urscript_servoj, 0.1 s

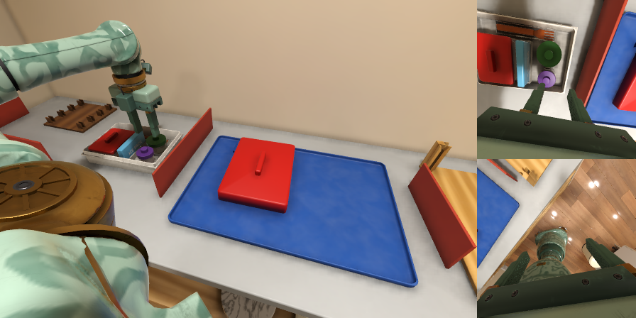R joints 138 40 -94 114 -96 119 -145, 383 -152 293, 0 0 -100, 0 -100 0, 110. L joints 84 112 -74 100 132 -109 56, 276 626 124, 1 -1 -100, 53 -85 1, 44. Torso joints 276. Base. Head 52 40. Camera 144 66 461, 48 60 -64, 78 -62 0
servoj([2.4086, 0.6989, -1.6422, 1.9944, -1.6671, 2.0808, -2.5348]) # right
rq_move(0) # right
servoj([1.4747, 1.9548, -1.2926, 1.7380, 2.2983, -1.9100, 0.9708]) # left
rq_move(152) # left
set_torso([0.276])
set_base([0.000, 0.000, 0.0000])
set_head([0.8994, 0.7003])

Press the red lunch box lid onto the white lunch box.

servoj([2.4080, 0.7000, -1.6424, 1.9942, -1.6673, 2.0803, -2.5356]) # right
servoj([1.4709, 1.9068, -1.2721, 1.7776, 2.2989, -1.9264, 0.9096]) # left
rq_move(136) # left
set_base([0.000, 0.000, -0.0003])
